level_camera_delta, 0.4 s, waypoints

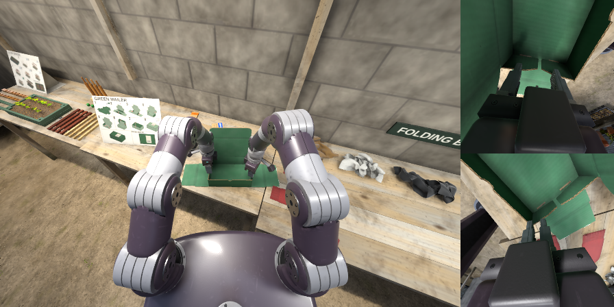R 110 721 446, 0 100 0, 50 0 86, 14. L -111 748 509, 0 100 3, -1 3 -100, 61. Base. Head 0 51. Camera 1652, 0 78 62, 100 0 0

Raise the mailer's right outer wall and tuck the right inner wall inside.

R583518533500552499494 L505511497498500500501 B500500500 E499500
